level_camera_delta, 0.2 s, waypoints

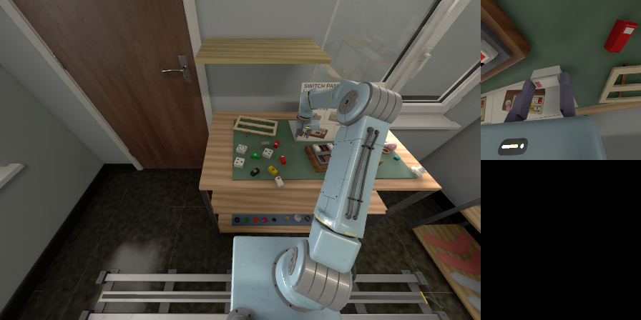R 297 553 630, 0 100 0, -99 0 14, 41. Base. Camera 637, 0 77 64, 100 0 0

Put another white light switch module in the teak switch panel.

R536489486500463500491 B500500500
